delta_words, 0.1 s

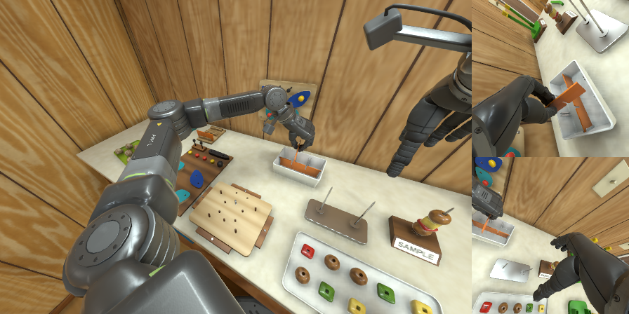R 272 186 207, 0 100 0, 73 0 68, 96, tips 15 -12 123, 21 106 124, 4 106 125, -13 107 122, -28 104 102. L 210 374 468, 12 95 27, -90 -1 43, 0, tips 14 -41 124, 23 -53 126, 6 -54 125, -10 -43 56, -22 -42 51. Base. Head 47 38. Camera 477, -4 66 75, 100 6 0

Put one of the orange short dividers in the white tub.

R right 0 tipaway 0 L right 33 near 23 cw 7 open 1t501484494i498508497m500507497r500500500l501501501 B500500500
